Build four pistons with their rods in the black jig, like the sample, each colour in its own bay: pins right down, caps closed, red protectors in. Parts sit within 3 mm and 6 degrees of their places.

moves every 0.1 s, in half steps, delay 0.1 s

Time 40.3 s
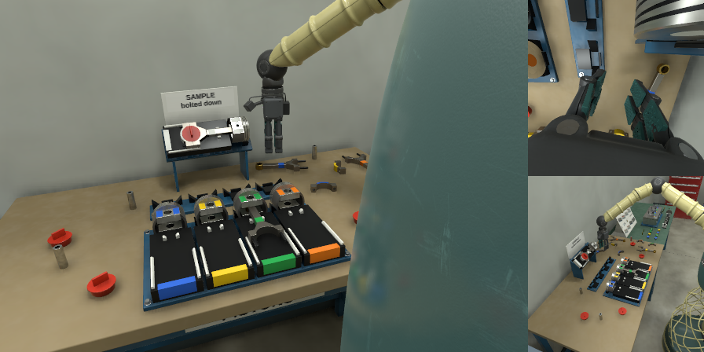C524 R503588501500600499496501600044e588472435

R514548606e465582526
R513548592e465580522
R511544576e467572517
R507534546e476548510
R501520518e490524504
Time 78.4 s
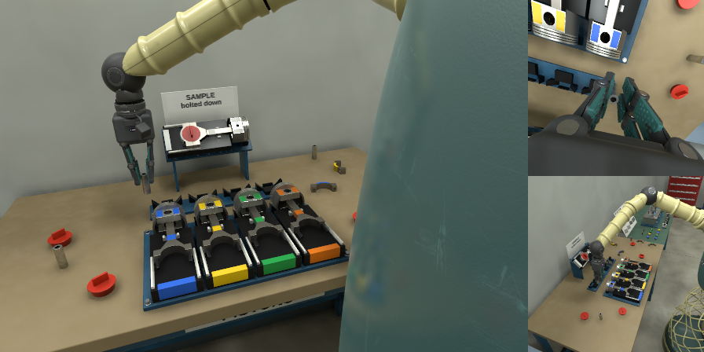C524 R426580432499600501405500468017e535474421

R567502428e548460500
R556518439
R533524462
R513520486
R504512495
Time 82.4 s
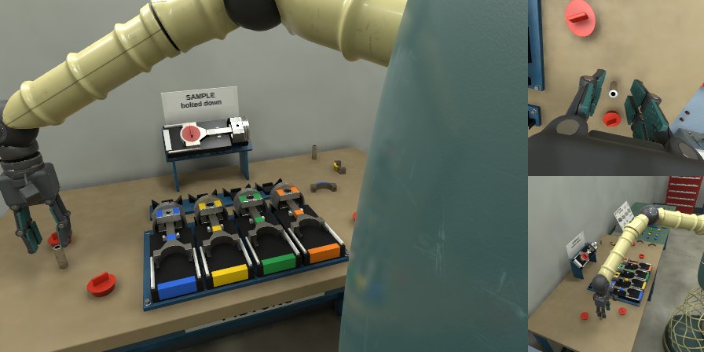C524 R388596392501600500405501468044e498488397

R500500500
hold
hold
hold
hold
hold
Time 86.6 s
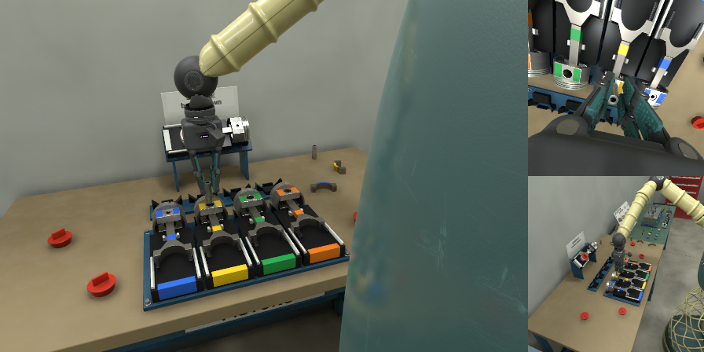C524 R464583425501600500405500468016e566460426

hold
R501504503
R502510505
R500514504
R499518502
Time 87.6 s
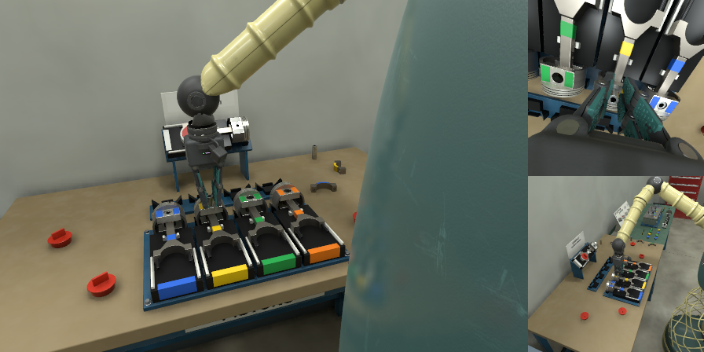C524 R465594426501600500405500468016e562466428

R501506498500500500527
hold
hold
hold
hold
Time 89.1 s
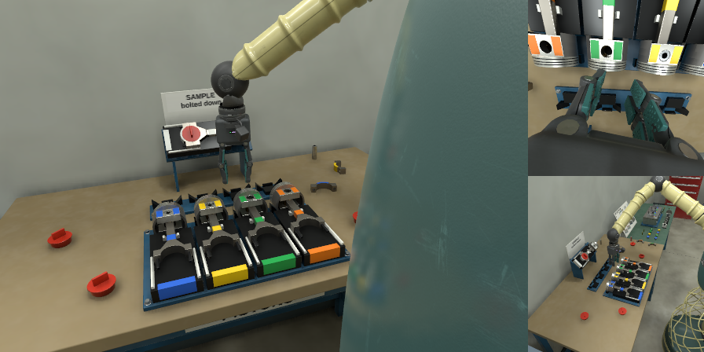C524 R481588454500600499400500498044e581466431

R554504592503538499500e534510508
R555506591503540499500e529512508
R552504587500540500500
R552502587500542500500
R552502587500542500500
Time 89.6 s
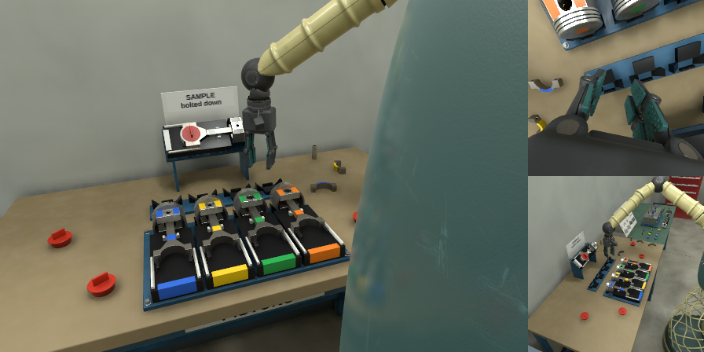C524 R496590479500600499407500536044e589470434

R554504588503542499500
R554504588503542499500e516520509
R554502588500542500500
R554504588500542500500
R553504590503540499500
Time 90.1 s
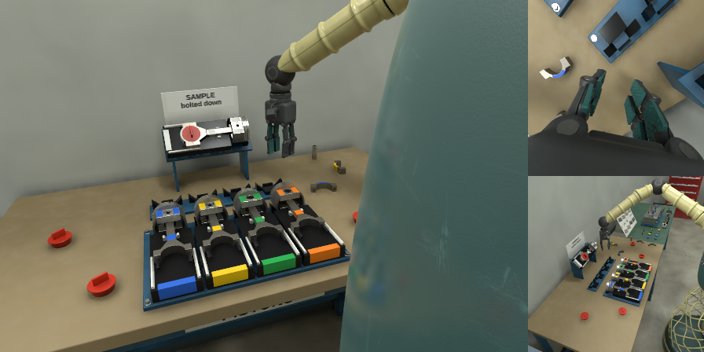C524 R511591504500600499429501570044e593476436

R553502590503538499500
R553504590500536500500e499540513
R555504591500534500500e497548516
R556506593503532499500
R553506590503528499500
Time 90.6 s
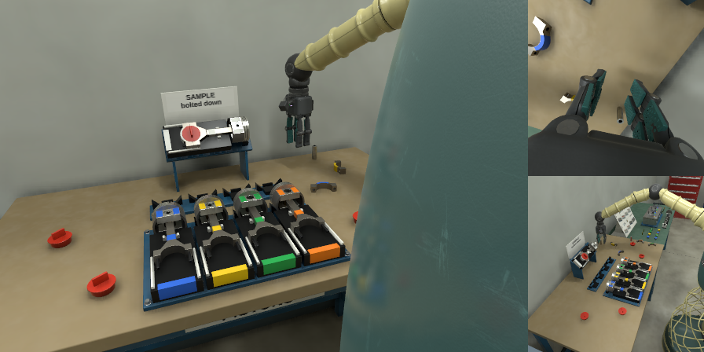C524 R526592530500600499457501590044e592487440

R546508576503522499500
R535510560503516499500
R521512537503508499500
R508512516
R501506503
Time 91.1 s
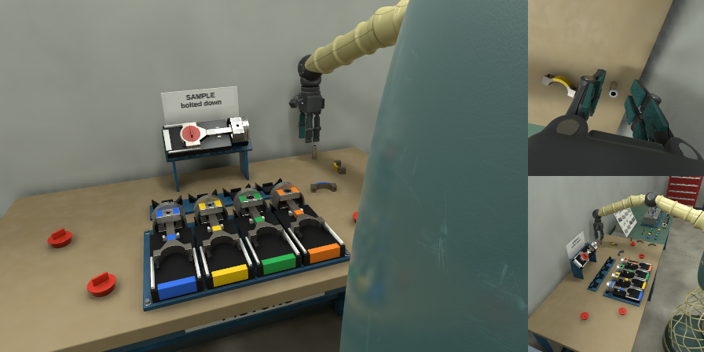C524 R535596545500600499469501595044e587498443

R498500499
hold
hold
R506522500
R510542502
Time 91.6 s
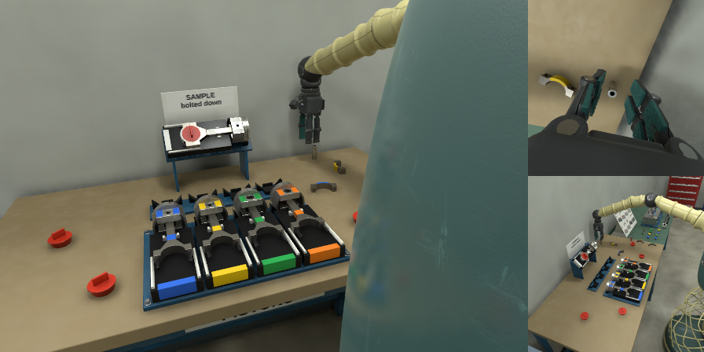C524 R535598545500600500468500595044e587499443

R507540503
R502524501
R499510497
hold
hold
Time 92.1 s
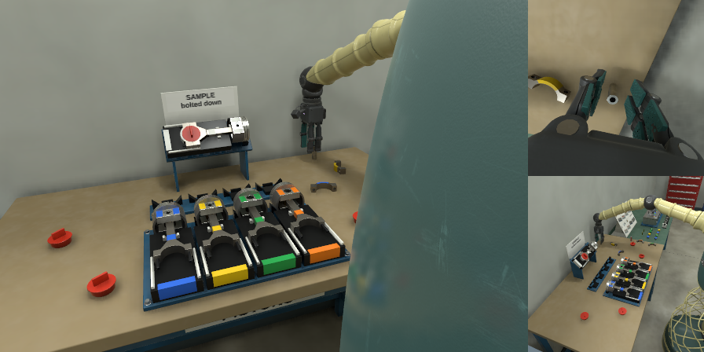C524 R536604545500600500468500595044e586503444

R500500500500500500466
hold
R499498497
hold
hold
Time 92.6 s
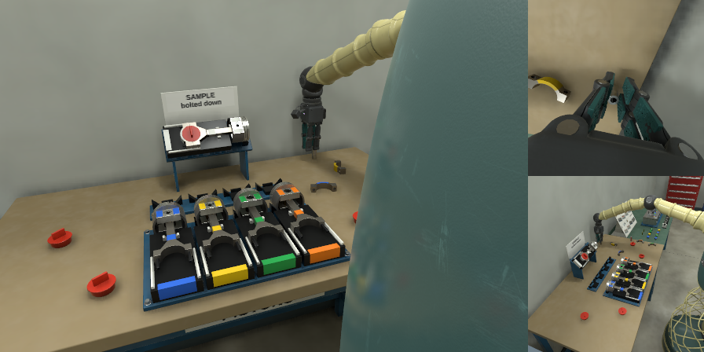C524 R536604545500600500468500595017e586503444

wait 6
R499496497
hold
hold
hold
R497482488500496500500
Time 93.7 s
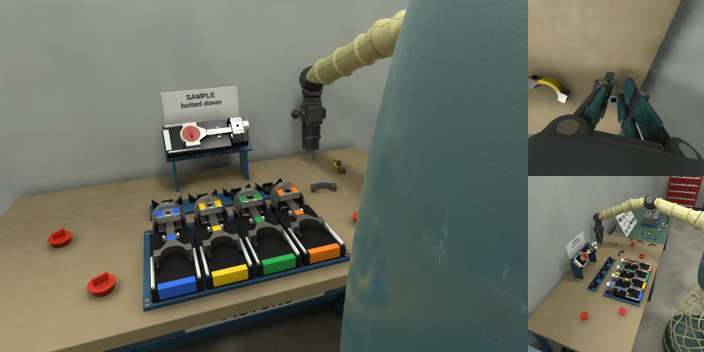C524 R536604545500600500468500595017e586503444

R491466470500488500500
R487460444500474500500e543442490
R482468425500458500500
R481476422500448500500
R482480425498444499500
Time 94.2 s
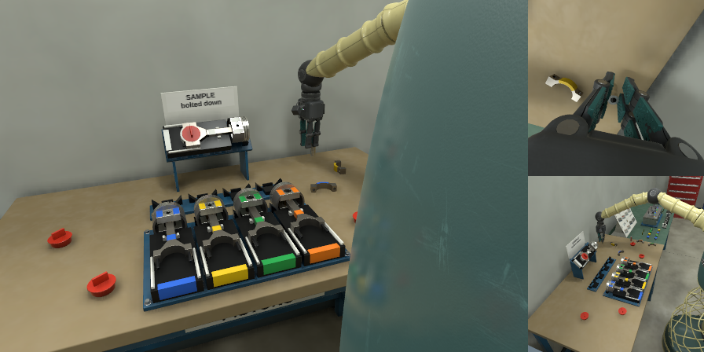C524 R533597532500600501446499584017e597488441

R481480427498440499500
R480480429498438499500
R482482429498438499500e538478488
R484484430498438499500e540484488
R482482429498438499500e535484489
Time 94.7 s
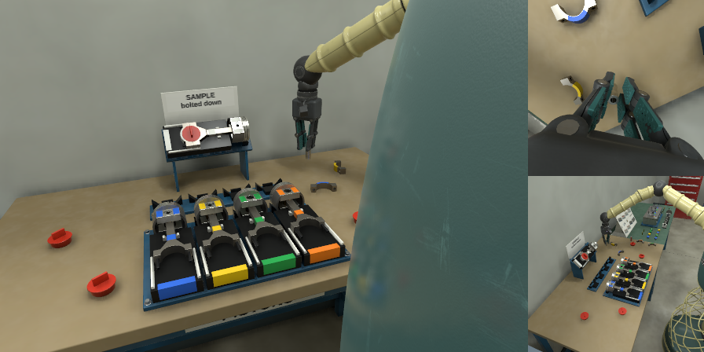C524 R529592514500600501411500546017e606480438

R483482428498438499500
R482482425500440500500
R480480424500444500500
R480478420498450499500
R477478415498456499500e523482488
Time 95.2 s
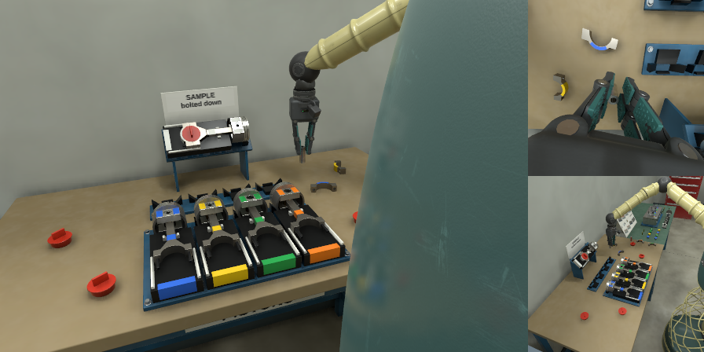C524 R525588494500600501401500490017e614475434

R476478407498472499500e518480488
R476476401e511470485
R474476398e505466483
R474476398
R474480398
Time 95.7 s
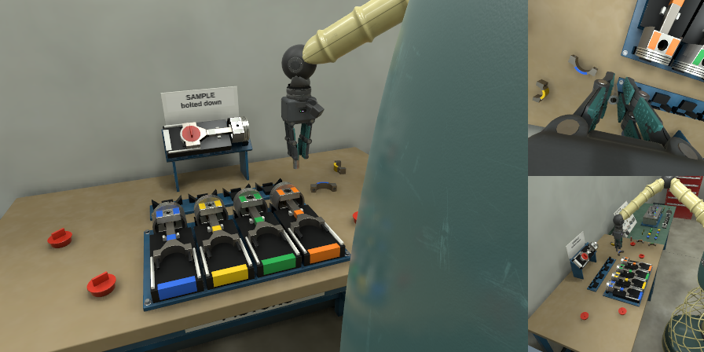C524 R519582468500600501405500468017e618467430

R474486398
R478500408
R482514425e481490499
R487520458
R495518487
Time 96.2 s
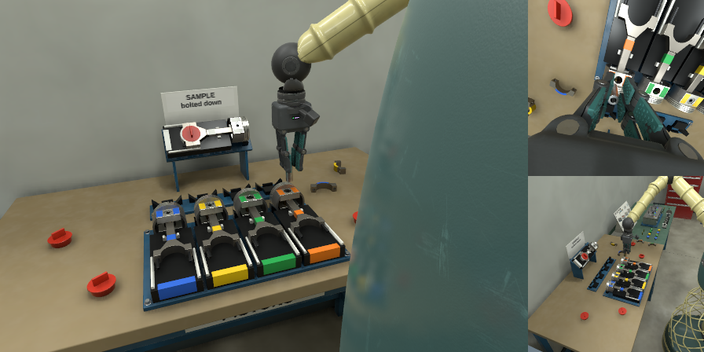C524 R512581441500600500405501469017e613459427

R499510497
hold
hold
hold
hold
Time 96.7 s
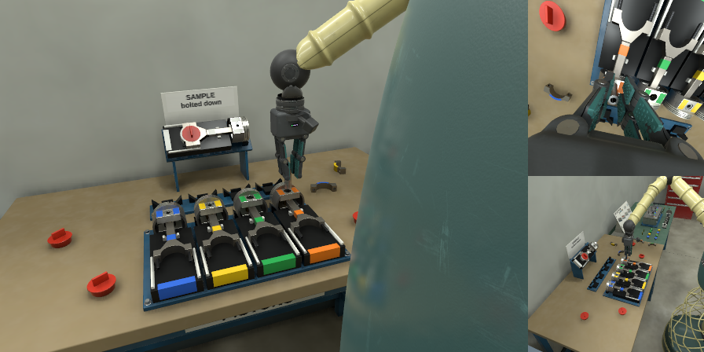C524 R512583441500600500405500469017e613460427

R500500500
hold
R500500500
R500502500
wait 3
R497504501
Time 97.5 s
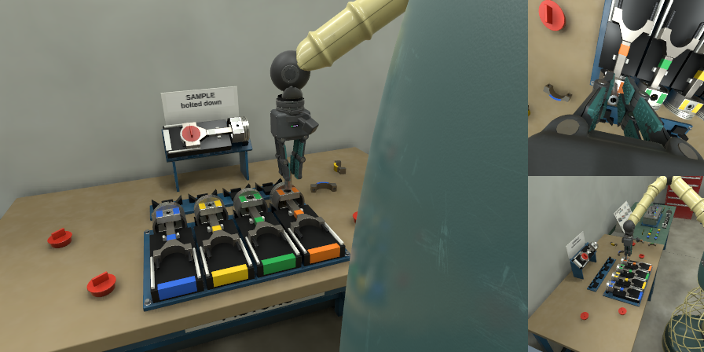C524 R512583441500600500405500469017e613460427

R497510503
R497516503
R499520502
R500528500
R500534500
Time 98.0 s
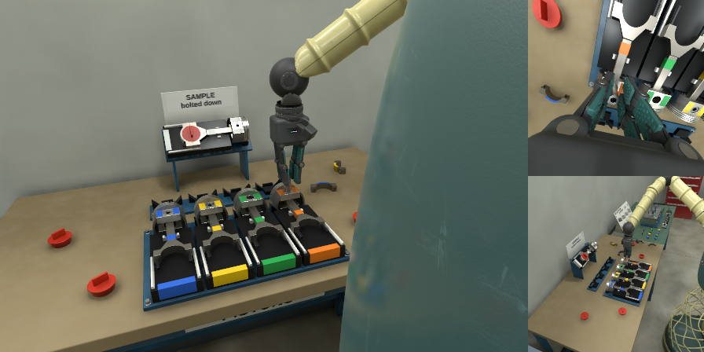C524 R512587442500600500405500469017e611461428

R498536499e489518511
R499532497
R500518500
R500504500502498501527
hold
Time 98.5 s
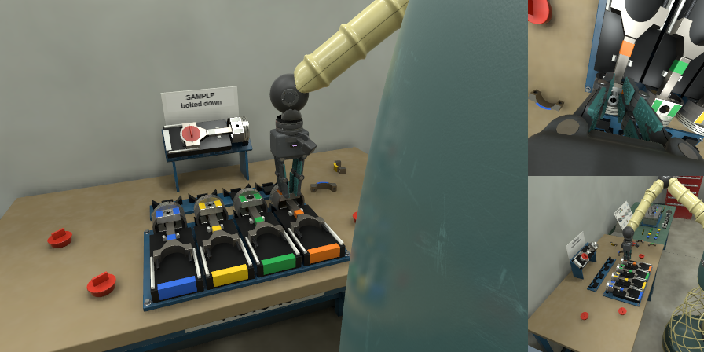C524 R512595442500600500405500469017e608465431

R499500497500500500500
hold
hold
hold
hold
R500478500
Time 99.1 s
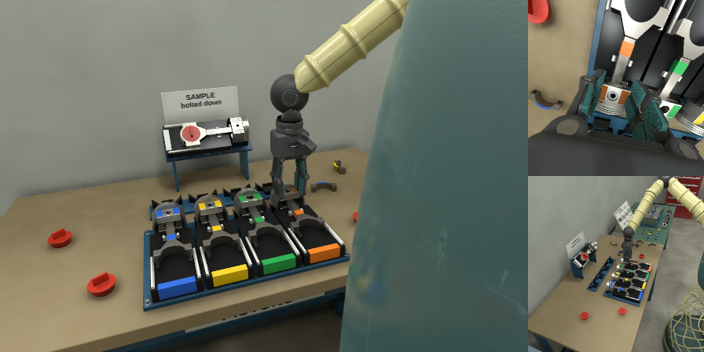C524 R512595441500600500405500469044e608465431

R506462502500502500500
R531464519500514500500
R562478539500528500500e564500488
R579492550500542500500e575506488
R582500554500550500500e569506486
